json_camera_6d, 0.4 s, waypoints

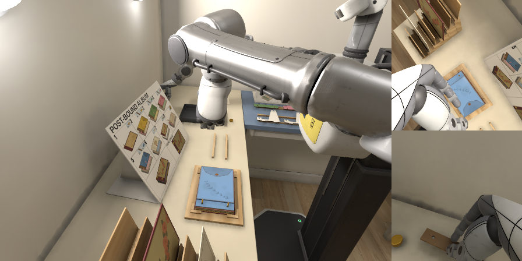R -185 -146 1312, -11 96 27, -96 -18 21, 0, tips 16 38 134, 18 60 135, 7 48 74, -11 44 65. L 31 -41 625, 7 16 98, 10 -98 16, 10, tips 15 -31 134, 17 -69 135, 7 -47 80, -11 -43 71. Base. Camera 1411, 4 -86 -52
{"right": {"position": [-0.185, -0.146, 1.312], "rotation": [-0.252, 0.233, -0.939, -0.961, -0.176, 0.214], "gripper": 0.000, "thumb": [0.016, 0.038, 0.134], "index": [0.018, 0.060, 0.135], "middle": [0.007, 0.048, 0.074], "ring": [-0.011, 0.044, 0.065]}, "left": {"position": [0.031, -0.041, 0.625], "rotation": [-0.993, -0.090, 0.081, 0.102, -0.982, 0.157], "gripper": 0.010, "thumb": [0.015, -0.031, 0.134], "index": [0.017, -0.069, 0.135], "middle": [0.007, -0.047, 0.080], "ring": [-0.011, -0.043, 0.071]}, "base": [0.000, 0.000, 0.000]}

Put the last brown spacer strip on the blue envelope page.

{"right": {"position": [-0.184, -0.162, 1.302], "rotation": [-0.251, 0.234, -0.939, -0.961, -0.174, 0.214], "gripper": 0.000, "thumb": [0.017, 0.039, 0.133], "index": [0.018, 0.059, 0.134], "middle": [0.007, 0.048, 0.074], "ring": [-0.011, 0.045, 0.065]}, "left": {"position": [0.031, -0.041, 0.625], "rotation": [-0.993, -0.090, 0.081, 0.102, -0.982, 0.156], "gripper": 0.011, "thumb": [0.015, -0.031, 0.134], "index": [0.017, -0.070, 0.135], "middle": [0.007, -0.047, 0.081], "ring": [-0.011, -0.043, 0.071]}, "base": [0.000, 0.000, 0.000]}
